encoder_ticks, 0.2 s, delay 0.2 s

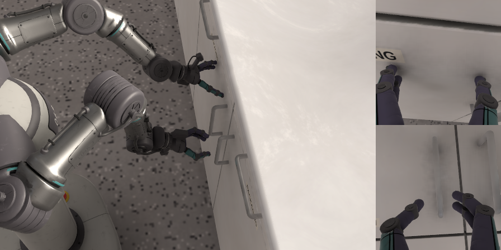R joints 111 -23 11 100 47 61 -99, 431 -99 635, 86 -28 -42, 31 95 0, 34, tips 0 -23 96, 8 22 97, -8 22 97. L joints 97 6 32 68 -1 29 54, 544 57 653, 87 -27 -42, -29 -96 1, 83, tips 0 50 96, 8 -53 95, -8 -49 97. Torso joints 85. Camera 119 -575 1601, 26 47 -84, 90 -44 3
3310,1789,2177,3189,2582,2737,921,34,0,-23,96,8,22,97,-8,22,97,3154,2116,2415,2826,2033,2378,2668,83,0,50,96,8,-53,95,-8,-49,97,85

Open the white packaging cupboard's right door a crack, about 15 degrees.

3229,1876,2201,3076,2531,2739,827,21,0,-17,96,8,15,97,-8,15,97,3191,2160,2416,2936,2004,2429,2668,83,0,50,96,8,-44,99,-8,-49,97,87
